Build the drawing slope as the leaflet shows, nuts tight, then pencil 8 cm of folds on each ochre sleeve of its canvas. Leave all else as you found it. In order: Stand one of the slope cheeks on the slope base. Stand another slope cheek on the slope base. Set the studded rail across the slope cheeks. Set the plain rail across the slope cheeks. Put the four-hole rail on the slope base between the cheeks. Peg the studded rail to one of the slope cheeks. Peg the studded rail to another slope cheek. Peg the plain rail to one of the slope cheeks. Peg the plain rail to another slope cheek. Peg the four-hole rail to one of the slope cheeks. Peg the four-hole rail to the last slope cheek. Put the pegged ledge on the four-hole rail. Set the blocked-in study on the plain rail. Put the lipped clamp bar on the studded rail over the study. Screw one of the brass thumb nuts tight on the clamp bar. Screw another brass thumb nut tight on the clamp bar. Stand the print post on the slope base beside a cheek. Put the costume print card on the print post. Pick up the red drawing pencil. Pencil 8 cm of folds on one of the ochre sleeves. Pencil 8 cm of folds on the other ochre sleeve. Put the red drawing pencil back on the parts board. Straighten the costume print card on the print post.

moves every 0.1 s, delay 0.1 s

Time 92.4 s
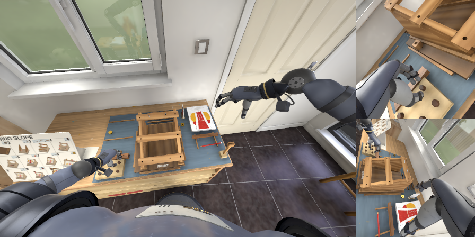C552 R552593337488599507413486547096t515488623i524606624m507607625r490540566l478539560e627553262 L405673309500600500478500402023t515472624i523434625m506434625r490460566l478461560e365581229 E506552

L500510500
L500506500
hold
L499503499499500500500
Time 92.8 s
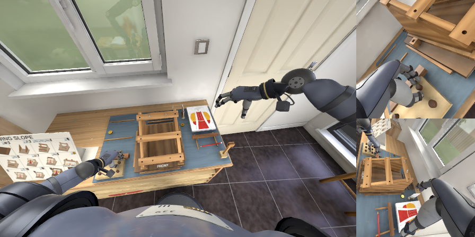C552 R552593338488599507413486547096t515488623i524606624m507607625r490540566l478539560e627553262 L406676309500600501478501402022t515472624i523434625m506436624r490460566l478461560e366583229 E506552

L499502499m500497501
Lm500496502
Lt500495500i500504500m500501502
L499502500t500494500i500505500m500502501
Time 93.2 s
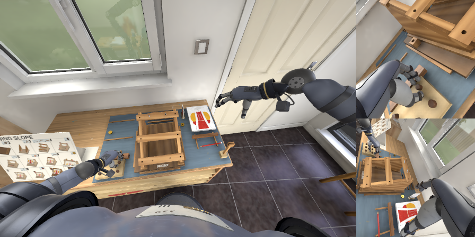C552 R552593338488599507413486547096t515488623i524606624m507607625r490540566l478539560e627553262 L406676309500600501478501403021t515472624i523435625m506436625r490460566l478461560e366583229 E506552

Li500505500m500503501
Lt500495500i500505500m500504500
Lt500495500i500505500m500505500
Lt500495500i500505500m500505500
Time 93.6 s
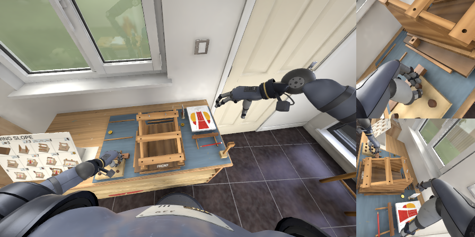C552 R552593337488599507413486547096t515488623i524606624m507607625r490540566l478539560e627553262 L406677309500600500478500402009t515466625i524441626m506441625r490460566l478461560e366583229 E506552

Lt500500499i500501500m500505500
Lt500498499i500502499m500501500
Lt501493498i499504499m500501499l500500499
L500497501t501487497i499506498m500502498r500500497l501500497
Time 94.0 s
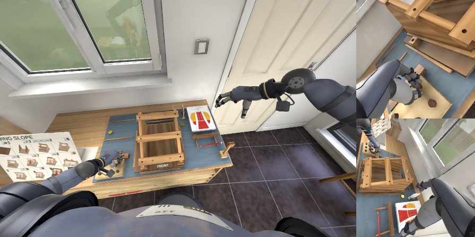C552 R552593337488599507413486547096t515488623i524606624m507607625r490540566l478539560e627553262 L405677309500600500478500402008t515466625i524442626m506443626r490460566l478461560e366583230 E506552

L500492500t501489497m500503498
L500482500
L502473502m500504498r500500497l501500497
L508470512501502500500
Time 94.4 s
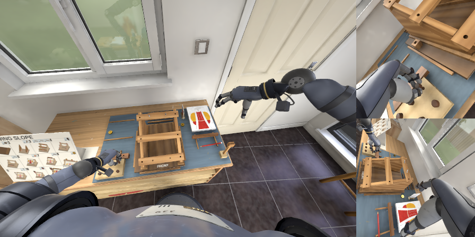C552 R552593338488599507413486547096t515488623i524606624m507607625r490540566l478539560e627553262 L406670310500600500478500402006t515464624i524442626m506443625r491460563l479461556e363577230 E506552

L515470523501505500500i499506498r499500497
L519470530502506501500t501490497i499507498r499500497l500500498
L521469533502507501500t501489497l500500498
L521468534502508500500r500499497
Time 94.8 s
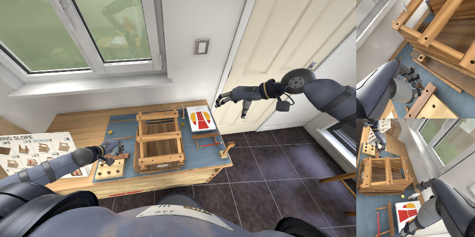C552 R552593337488599507413486547096t515488623i524606624m507607625r490540566l478539560e627553262 L413656322499600503470502405005t515464624i525443626m506443625r490460559l479461553e360572242 E506552

L521467534503508500500m500504498l500499498
L521467532503507501500
L522467532503508501500i498507497r500499499
L522468533504509501500t502488496m499505498r500499499l500499499
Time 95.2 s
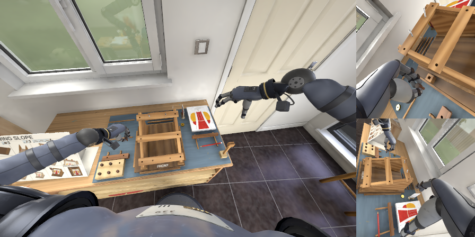C552 R552593338488599507413486547096t515488623i524606624m507607625r490540566l478539560e627553262 L423642336498600507458506409005t515464625i525443626m507444625r490459557l479460552e362574253 E506552

L521469535504509501500
L521471537503510501500r500499499
L522473538503510501500
L519479535504510501500
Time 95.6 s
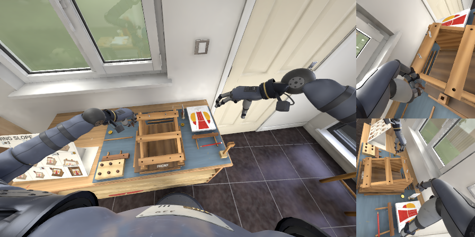C552 R552593337488599507413486547096t515488623i524606624m507607625r490540566l478539560e627553262 L433629352498599512445509417004t515463624i525442626m506445625r490458556l478459551e368583266 E506552

L515486530504508501500
L509493517502505501500
L503497505
Li498509497r499499500l500499500
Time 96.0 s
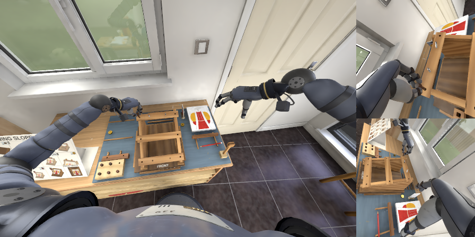C552 R552593337488599507413486547096t515488623i524606624m507607625r490540566l478539560e627553262 L437625361497599515438510422004t515463624i525442626m506445625r490458556l478459551e372586273 E506552

hold
hold
hold
L498508503501499498500
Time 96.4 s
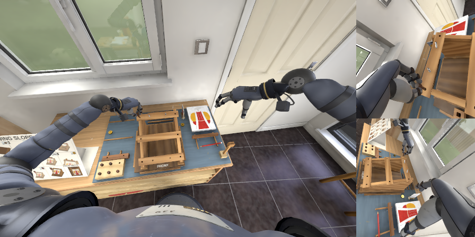C552 R552593337488599507413486547096t515488623i524606624m507607625r490540566l478539560e627553262 L437625361497599516438511422004t515463624i525442626m506445624r490457556l478458551e373586273 E506552

L496515506502499496500
L497514505502500497500
L498508504
L499503504
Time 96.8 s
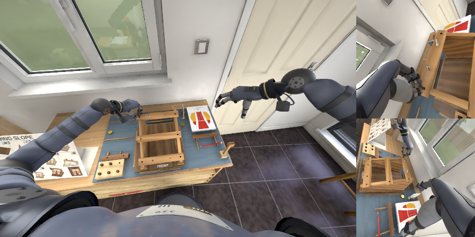C552 R552593337488599507413486547096t515488623i524606624m507607625r490540566l478539560e627553262 L436630363501598518439515422004t515463624i525442626m506445624r490457556l478458551e373588272 E506552

L500500504501500500500
L500501500508500501500
L501503494515500502500
L501505491518500502500
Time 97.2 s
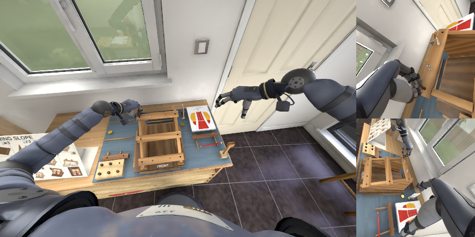C552 R552593337488599507413486547096t515488623i524606624m507607625r490540566l478539560e627553262 L436631363500597525439520423004t515463624i525442626m506445625r490457556l478458551e373589270 E506552

L501506492517500502500
L501504495511500502500i497509497m501503499
hold
hold
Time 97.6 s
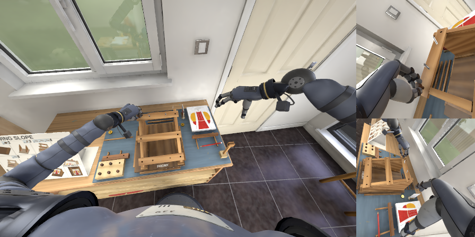C552 R552593338488599507413486547096t515488623i524606624m507607625r490540566l478539560e627553262 L436632362498590544438534429004t515463624i524442626m506445625r490457556l478458551e373593261 E506552

hold
L499504501
L499508503
L500509504
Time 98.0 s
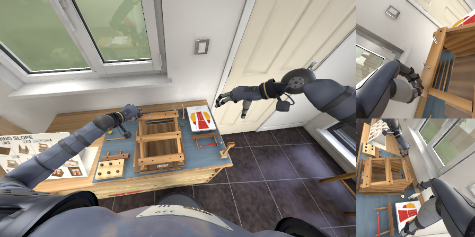C552 R552593337488599507413486547096t515488623i524606624m507607625r490540566l478539560e627553262 L436634362498590544438533429005t516463624i524442626m506445625r490457556l478458551e373593261 E506552

L500508504t501491497i498509497m500502499
L500505502t501492498i498508498m500501500
L500502500
Lt501491497i498509496m500501499
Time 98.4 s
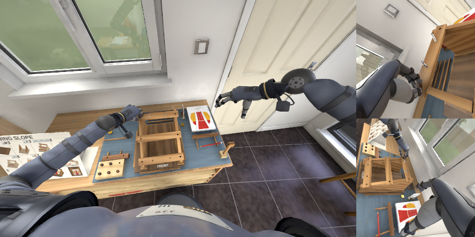C552 R552593338488599507413486547096t515488623i524606624m507607625r490540566l478539560e627553262 L436636363498590544438534429005t516463624i525442626m506445625r490457556l478458551e374595262 E506552

Lt501490497i497510496m500502499
Lt501492497i498507497
Lt500497500i499502500m500501500
L500501500t500501500i500499500m500499500
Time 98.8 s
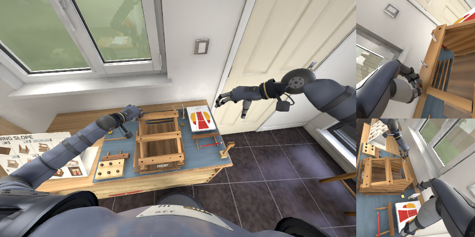C552 R552593338488599507413486547096t515488623i524606624m507607625r490540566l478539560e627553262 L436636363498590544438534429005t515463624i524441626m506444625r490457556l478458551e374595262 E506552

Lt500502500i500498500m500498500
Lt500504500i500497500m500496500
R500500500 L500499500t500505500i500496500m500495500
L500497498t500514500i499489499m500486500r500502503l501502502
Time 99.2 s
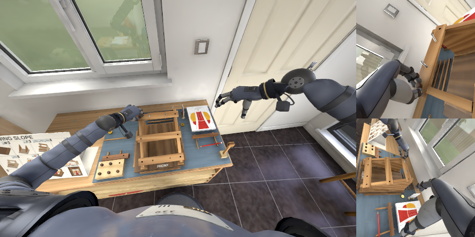C552 R552593337488599507413486547096t515488623i524606624m507607625r490540566l478539560e627553262 L436636363497590544438533429012t515466624i524438626m506441625r490457556l478458551e374595261 E506552

L500489495t500515499i499489499m500487500r500502506l500501503
L499482491499500499500t500509500i499493500r500500505l500501504
L492481487492499497500i500498500r500500503l500501503
L484487484485499496500r500500502l501502504
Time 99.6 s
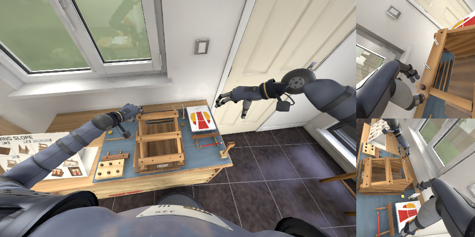C552 R552593337488599507413486547096t515488623i524606624m507607625r490540566l478539560e627553262 L434630359499592540439531427036t515479624i523428626m506428625r490458561l478460555e370589261 E506552

L476501481482499495500r500500502
L471516477481499494500r500500502l501501504
L469527475482500494500r500500502l501500502
L469533474484502494500
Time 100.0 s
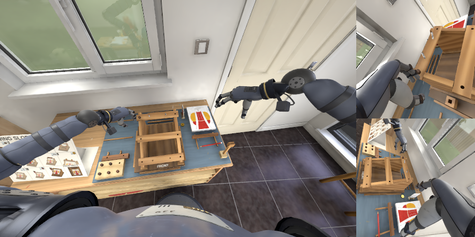C552 R552593337488599507413486547096t515488623i524606624m507607625r490540566l478539560e627553262 L425634350505598516442516420035t515479625i524428625m506428625r490459564l479461559e363575260 E506552

L471538475487503495500r500500501
L473541477490504497500r500501501
L475543478493507498500
L477542476495509500500r500501501
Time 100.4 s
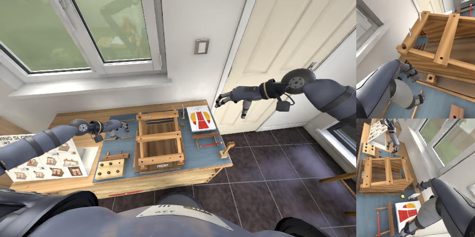C552 R552593337488599507413486547096t515488623i524606624m507607625r490540566l478539560e627553262 L412651339511599498438506422035t515479625i524428625m506428625r490459565l479461559e361569258 E506552

L477537470497511501500
L476531464500513502500
L476520458502515504500
L478510455504517505500
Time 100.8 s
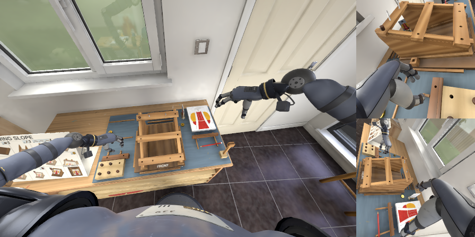C552 R552593337488599507413486547096t515488623i524606624m507607625r490540566l478539560e627553262 L400667322508600494423502436035t515479625i524428625m506428625r490460566l479461559e361572250 E506552

L481504458505517505500e493478483
L485503465505515505500e495482487
L491502479503510503500
hold
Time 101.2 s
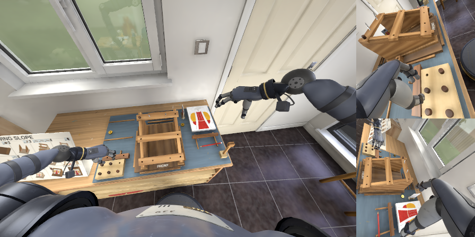C552 R552593337488599507413486547096t515488623i524606624m507607625r490540566l478539560e627553262 L393668308501600500412501453035t515479625i524428625m506428625r490460566l479461559e358565245 E506552

hold
hold
L500513499499500501500t500494500i500505500m500504501
L500524498
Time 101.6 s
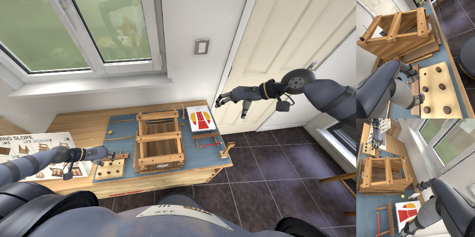C552 R552593337488599507413486547096t515488623i524606624m507607625r490540566l478539560e627553262 L393671308500600500411500454034t515478625i524429625m506428625r490460566l479461559e359567245 E506552

L501522499500500501500i500505500m500505500
L500514500t500495500i500506500m500506500
Lt500496500i500505500m500506500
L500501500t500495500i500506500m500505500
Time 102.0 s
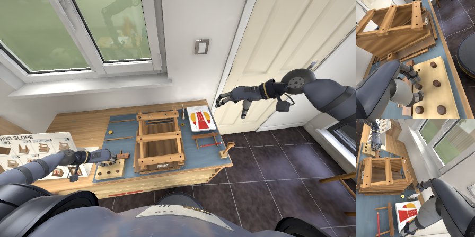C552 R552593337488599507413486547096t515488623i524606624m507607625r490540566l478539560e627553262 L393677308500600500411499454021t516472625i524436626m506435626r490460566l479461559e361574244 E506552

Lt499496500i500506500m500506500
Lt499495500i500506500m500506500
Lt500495500i500506500m500506500
Lt500495500i500506500m500506500
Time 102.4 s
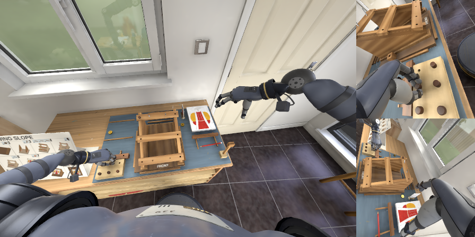C552 R552593337488599507413486547096t515488623i524606624m507607625r490540566l478539560e627553262 L393677308499600500411499454009t515466625i524442626m506442626r490460566l479461559e361575244 E506552

Lt500498499i500502499m500502499
Lt501493498i499503498m500503498r500500499
L500498500t501488496i498504498m500504497r500500497l500500498
L500492500t501487496i498506498m500505497
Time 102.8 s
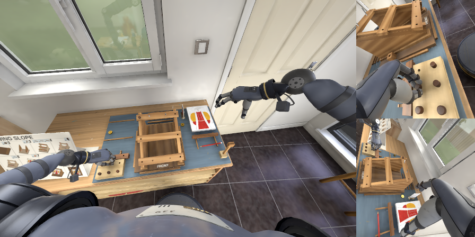C552 R552593337488599507413486547096t515488623i524606624m507607625r490540566l478539560e627553262 L393677308499600499411499454007t515465625i524444625m506443625r490460565l479461559e361574243 E506552

L499482500r500500497l501500497
L502473501r500500497
L513470509499500499500l501499497e493470515
L525471518497501497500r500500497e497482520
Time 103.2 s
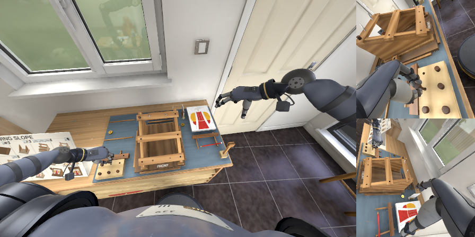C552 R552593337488599507413486547096t515488623i524606624m507607625r490540566l478539560e627553262 L395667309500600499411499454006t515465624i524444626m507443625r490460561l479461555e358563247 E506552

L532471524497500497500e500494516
L536470526497499498500r500499497l500500498
L538471524497499498500
L539472524498498498500
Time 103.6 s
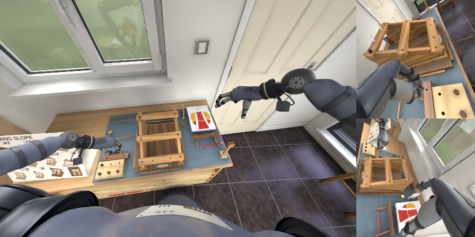C552 R552593337488599507413486547096t515488623i524606624m507607625r490540566l478539560e627553262 L411654319503600494412500453006t515465624i524444626m507443625r490459558l479460553e359564253 E506552

L540473523499497498500r500499498l500499499
L541473522500496498500
L542474521500495499500
L543475521501495499500r500499499l500499499
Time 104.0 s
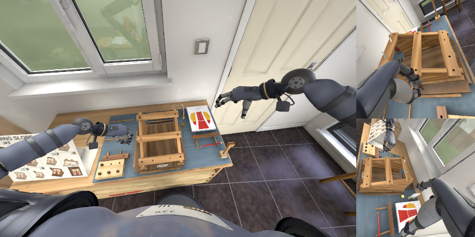C552 R552593337488599507413486547096t515488623i524606624m507607625r490540566l478539560e627553262 L429642329505600494414501449006t515465624i524444626m507443625r490459557l479459552e362574258 E506552

L544477521502494499500
L545478521502494500500
L546480522502494500500
L546483523503493500500
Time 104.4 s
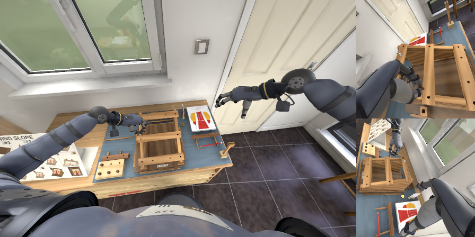C552 R552593337488599507413486547096t515488623i524606624m507607625r490540566l478539560e627553262 L449632339506600497419503441006t515465624i524444626m507443625r490458556l478458551e372588269 E506552

L545486525504492501500
L545488527504492502500
L545490528505492502500
L544492529505491502500
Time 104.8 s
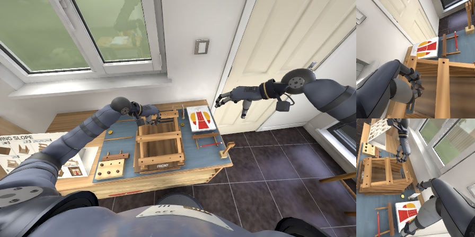C552 R552593337488599507413486547096t515488623i524606624m507607625r490540566l478539560e627553262 L469627351504600503427505432006t515465624i524444626m507443625r490458556l478458551e389599284 E506552

L543494530506491502500
L542496530507491502500
L538499528506491502500
L531501524505493502500
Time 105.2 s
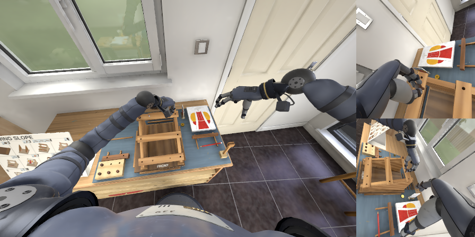C552 R552593337488599507413486547096t515488623i524606624m507607625r490540566l478539560e627553262 L487625364500599512436509423006t515465624i524444626m507443625r490458556l478458551e409603296 E506552

L517502514504496502500
hold
hold
hold
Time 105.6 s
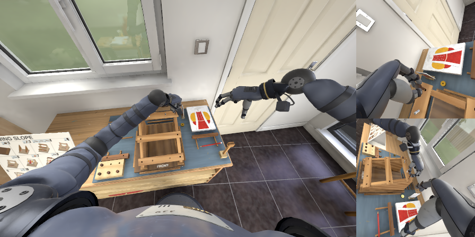C552 R552593337488599507413486547096t515488623i524606624m507607625r490540566l478539560e627553262 L491625368497599515439510421006t515465624i524444626m507443625r490458556l478458551e414604298 E506552

hold
hold
L500508503500500499500
L499514506500501498500
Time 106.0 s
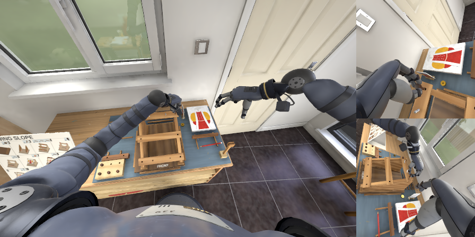C552 R552593337488599507413486547096t515488623i524606624m507607625r490540566l478539560e627553262 L491627368498599515439511421006t515465624i524444626m507443625r490458556l478458551e414604298 E506552

L499513505
L499508504
L499503504
L500500504501500500500
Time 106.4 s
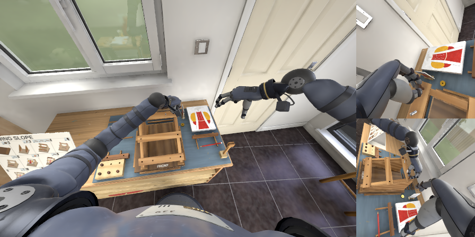C552 R552593337488599507413486547096t515488623i524606624m507607625r490540566l478539560e627553262 L491631370499599515438511422006t515465624i524444626m507443625r490458556l478458551e414605297 E506552

L500501500508500501500
L500503494515500502500
L500505491518500502500
L501506492517500502500
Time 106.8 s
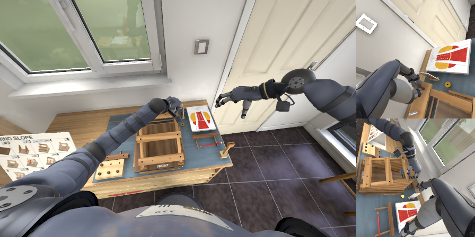C552 R552593337488599507413486547096t515488623i524606624m507607625r490540566l478539560e627553262 L491632369497594533438524425006t515465624i524444626m507443625r490458556l478458551e412609292 E506552

L502505495510500501500
L501502498
L500500500501500500500
L500500500
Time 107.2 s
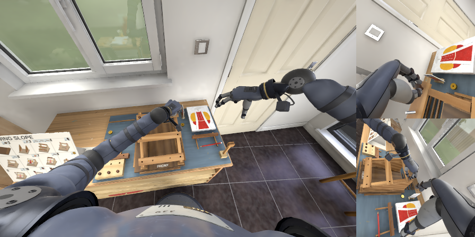C552 R552593337488599507413486547096t515488623i524606624m507607625r490540566l478539560e627553262 L491633368496591541438530428006t515465624i524444626m507443625r490458556l478458551e412611288 E506552

hold
L500500500
L499503502
L499507504
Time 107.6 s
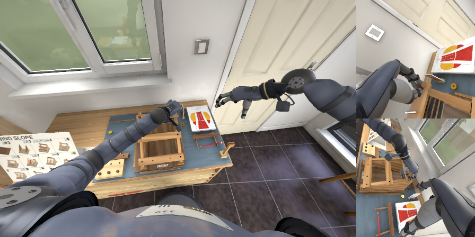C552 R552593337488599507413486547096t515488623i524606624m507607625r490540566l478539560e627553262 L491633369496591542438531428006t515465624i524444626m507443625r490458556l478458551e412611288 E506552

L499509504
L500508503
L500505502
hold
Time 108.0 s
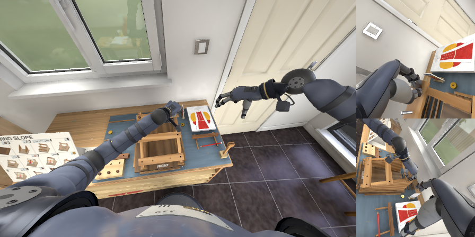C552 R552593337488599507413486547096t515488623i524606624m507607625r490540566l478539560e627553262 L491636370496591542438531428006t515465624i524444626m507443625r490458556l478458551e412612288 E506552

hold
hold
Lt502492497i499504498m499504498
L499500500t501497499i500501499m500501499
Lt500501500i500499500m500499500
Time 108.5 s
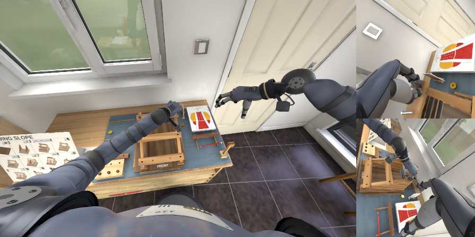C552 R552593337488599507413486547096t515488623i524606624m507607625r490540566l478539560e627553262 L491636370496591542438531428006t515465624i524443625m506443625r490458556l478458551e412612288 E506552

L500500500t500502500i500498500m501498500
L500499499t500504500i500497500m500497500
L500496498t500505500i500496500m500496500
L501489495t500512500i500487500m500488500r500500503l500500503
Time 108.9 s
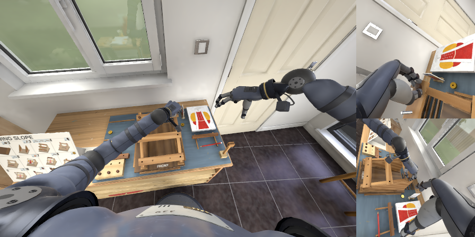C552 R552593337488599507413486547096t515488623i524606624m507607625r490540566l478539560e627553262 L491636370496591542438531428011t515467624i524441626m507440625r490458556l478458551e412612287 E506552

L499481492499499500500t500510500m500489500r500501504l500501503
L491472492493497498500r500502507l501502506
L481468492487494497500l500501503
L469474488484493496500r500501504l500500503
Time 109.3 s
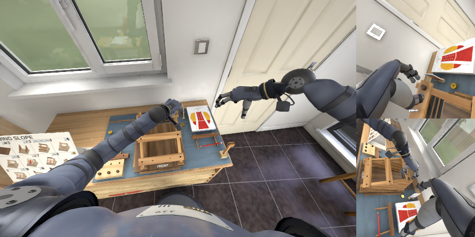C552 R552593337488599507413486547096t515488623i524606624m507607625r490540566l478539560e627553262 L488626367497593535441527424034t515478624i524428626m507429625r490460562l479460556e409608290 E506552

L459483484484494495500l500500502e469485498
L452491481484495495500r500500502
L450496480485496495500
L450500479486497495500l500500501
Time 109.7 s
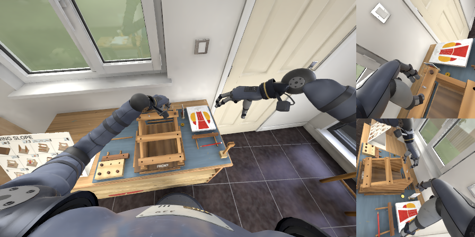C552 R552593337488599507413486547096t515488623i524606624m507607625r490540566l478539560e627553262 L471620359501599513449512415035t515479624i524428626m507428625r490460565l478460558e394602286 E506552

L451504479487498495500r500500501
L451507479489499496500
L452508478491501496500l501501501
L453510478492502496500
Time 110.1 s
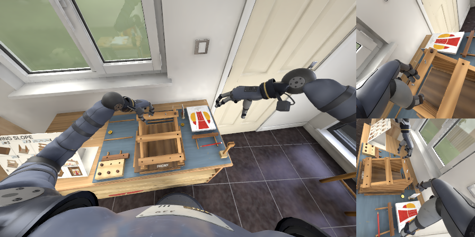C552 R552593337488599507413486547096t515488623i524606624m507607625r490540566l478539560e627553262 L452621350507600497452501412035t515479624i524428626m507428625r490460566l478460559e381596277 E506552

L453513477492503496500
L455516476493504497500
L456518476495505498500
L458520476497506498500e481467471
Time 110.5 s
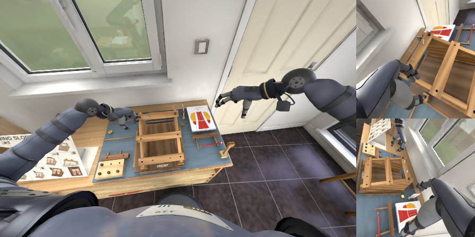C552 R552593337488599507413486547096t515488623i524606624m507607625r490540566l478539560e627553262 L429628338513598484447494416035t515479624i524428626m507428625r491460566l479461560e364579258 E506552

L460522475498507499500e486472473
L462526474499509499500e491480476
L463528474500510500500e497495476
L464530474502510501500e502508474
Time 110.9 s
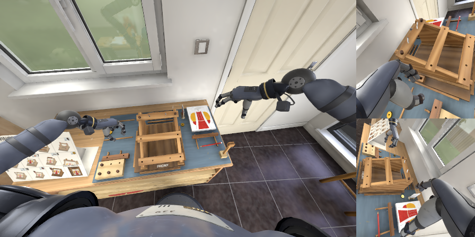C552 R552593337488599507413486547096t515488623i524606624m507607625r490540566l478539560e627553262 L412638327513597481437493423035t515479624i524428626m507428625r491460566l479461560e360571247 E506552

L466531473503511501500
L466531473504513502500
L466531474505514503500
L466532475507514504500
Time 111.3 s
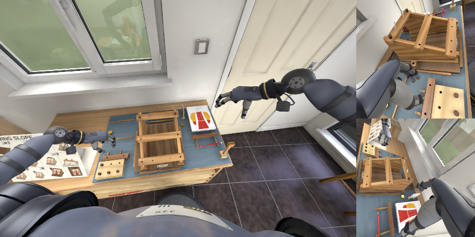C552 R552593337488599507413486547096t515488623i524606624m507607625r490540566l478539560e627553262 L396652316508599485425496434035t515479624i524428626m507428625r491460566l479461560e363578235 E506552

L467532477509514504500
L473532480509514504500
L480528485508512503500
L489517492505507502500
